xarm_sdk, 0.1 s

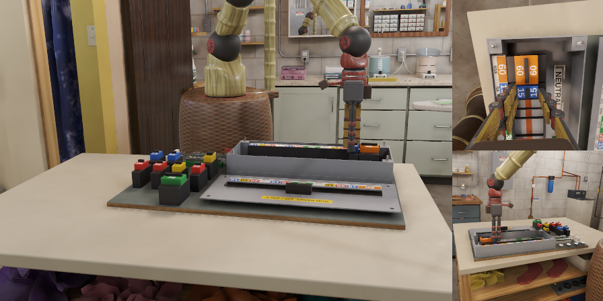R 623 277 90, 0 0 -100, 92 -38 0, 40. Camera 1853 -234 410, -96 12 -25, 13 99 -3
arm.set_servo_cartesian([623.3, 276.8, 89.9, 179.9, -0.2, 67.5])
arm.set_gripper_position(257)

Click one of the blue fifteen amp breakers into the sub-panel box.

arm.set_servo_cartesian([621.5, 275.9, 70.6, 179.7, 0.1, 67.4])
arm.set_gripper_position(246)
